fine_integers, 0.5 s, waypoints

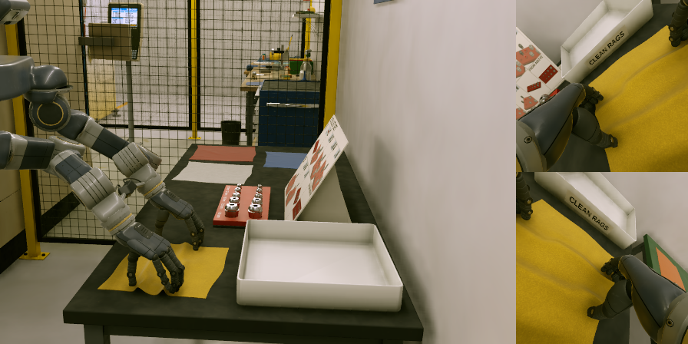R 454 -179 15, 1 0 -100, 100 -5 1, 81, tips 14 1 124, 21 96 125, 4 97 125, -12 94 122, -27 91 108. L 462 27 15, 1 0 -100, -100 5 -1, 82, tips 15 3 125, 21 -95 126, 4 -94 125, -12 -91 122, -28 -92 108. Base. Camera 721 -1202 554, -5 96 -27, 100 6 2
45388,-17862,1478,22704,21566,121,8077,1450,103,12450,2088,9617,12548,396,9742,12537,-1236,9367,12166,-2661,9145,10828,46223,2665,1471,-21617,22654,-127,8216,1464,264,12486,2060,-9478,12626,391,-9427,12505,-1248,-9082,12155,-2759,-9166,10809,0,0,0

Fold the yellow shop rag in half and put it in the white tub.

45426,-17855,1120,22650,21536,318,6300,1552,710,12430,2089,9351,12646,396,9714,12579,-1237,9218,12168,-2797,9276,10759,46146,2641,1248,-21614,22630,-235,4511,1572,-2580,12472,2061,-8141,12653,397,-8521,12501,-1251,-9047,12156,-2769,-9085,10891,-20,5,-1
